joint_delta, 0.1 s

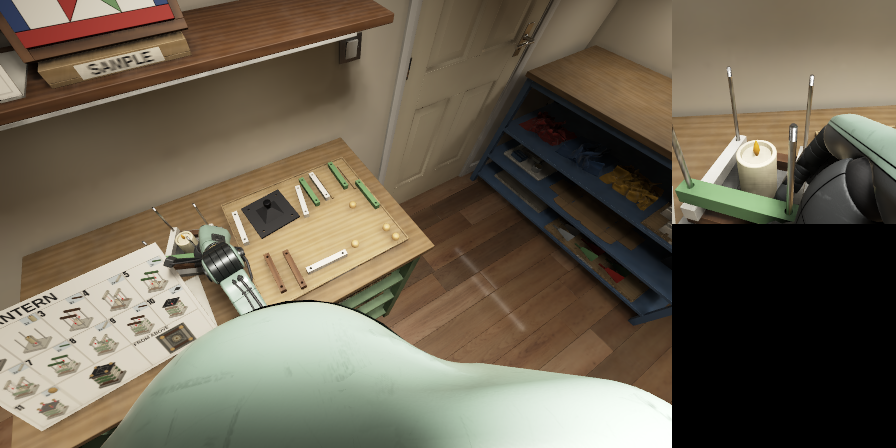R joints -19 0 115 2 -66 45, 579 228 80, 15 53 -83, 97 -25 2, 12, tips 20 35 149, 21 77 150, 8 55 76, -14 52 67. Torso joints 688. Base. Camera 97 -23 806, 52 -18 -83, -33 -95 0

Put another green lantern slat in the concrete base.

R501500502501498499501t500500500i500501500m500498507r500497508 B500500500
